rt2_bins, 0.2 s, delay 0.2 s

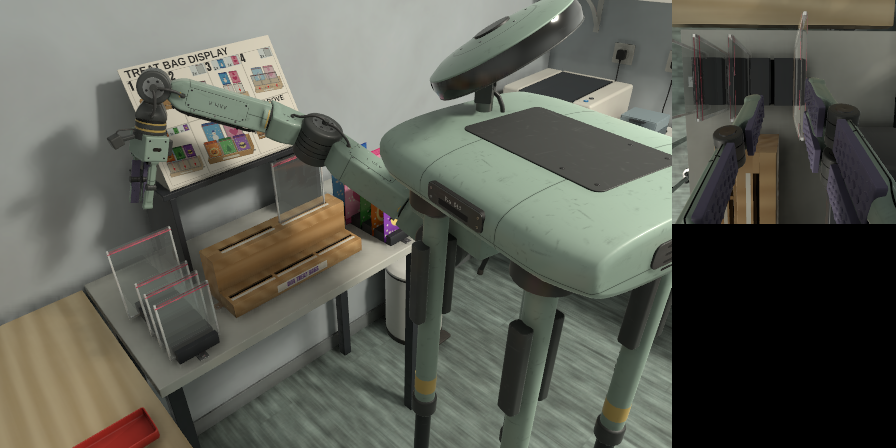R 611 545 312, -8 33 -94, 98 22 -1, 30. Base. Camera -517 619 862, 77 -37 -53, -46 -88 -6

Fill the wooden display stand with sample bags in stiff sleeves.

0 131 134 118 128 128 128 191 128 128 128
